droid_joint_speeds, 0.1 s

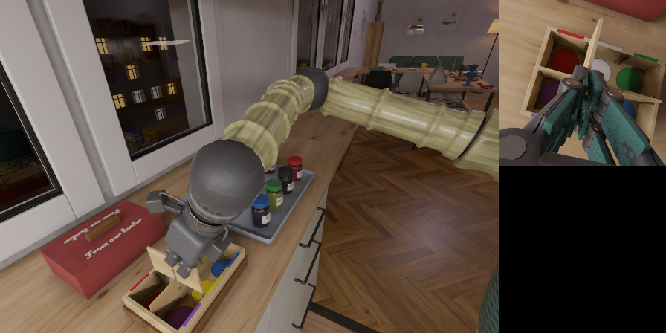R joints 103 19 87 110 72 93 101, 711 100 1026, 50 -8 -86, -18 -98 -1, 3. Torso joints 581. Base. Camera 486 338 1363, 31 -83 -46, -94 -32 -4

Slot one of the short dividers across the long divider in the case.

[-0.02, 0.00, -0.03, 0.02, -0.03, -0.02, 0.02, 1.00, 0.000, 0.000, 0.000, 0.00]
